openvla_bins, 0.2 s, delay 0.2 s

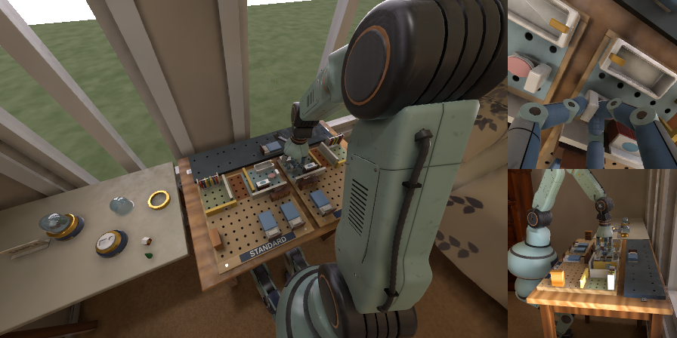R 160 -14 713, 2 61 80, 93 -31 21, 5, tips 0 -15 145, 6 7 144, -4 7 142. Base. Camera 604, 0 -60 -80

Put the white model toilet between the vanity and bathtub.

128 129 130 128 128 128 51 128 128 128 128 128 128 128 128 128 128 128 128
